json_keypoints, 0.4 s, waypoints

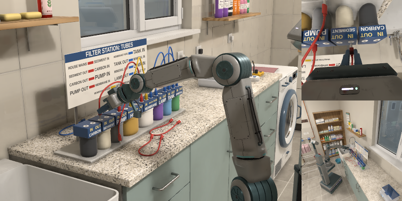R 536 -412 1076, 68 -47 -56, 56 83 -2, 13. Base. Camera 420 1108 1523, -5 -96 -26, -100 5 -2
{"arm": {"points": [453.4, -355.2, 1143.1, 526.4, -425.4, 1076.8, 544.6, -398.4, 1076.2]}, "base": [0.0, 0.0, 0.000]}

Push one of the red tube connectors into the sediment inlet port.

{"arm": {"points": [453.0, -355.2, 1134.4, 529.6, -420.5, 1068.3, 540.9, -403.7, 1067.9]}, "base": [-0.1, 0.0, 0.000]}
